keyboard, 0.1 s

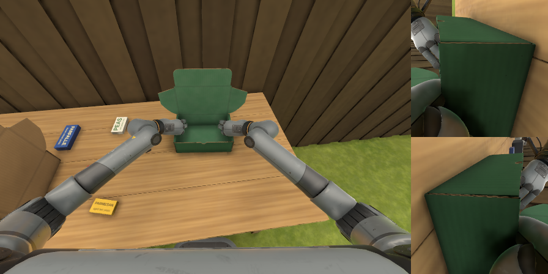R 112 603 504, -1 65 76, -100 0 -2, 18, tips 17 29 124, 25 64 125, 6 64 124, -14 65 121. L -131 604 509, 1 66 75, -100 0 2, 4, tips 16 -35 124, 24 -56 125, 6 -55 124, -13 -55 121. Base. Head -1 53. Camera 645, 0 80 60, 100 0 0

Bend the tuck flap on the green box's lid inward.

R> r10 s5 z5 thumb 0 -2 0 index 0 2 0 middle 0 3 0 ring 0 2 0 L> x4
